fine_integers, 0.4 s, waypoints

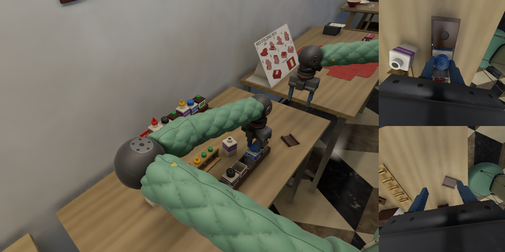R 644 -360 182, 0 0 -100, -98 -18 0, 70. L 635 -59 99, 0 0 -100, -100 -3 0, 34. Camera 216 522 807, 64 -42 -64, -60 -79 -9
64404,-36022,18233,-24099,20135,11,7029,63455,-5907,9855,-22492,21893,28,3425

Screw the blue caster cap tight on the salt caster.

64406,-36035,18225,-24108,20130,8,7030,63433,-5911,9716,-15356,27371,34,3034
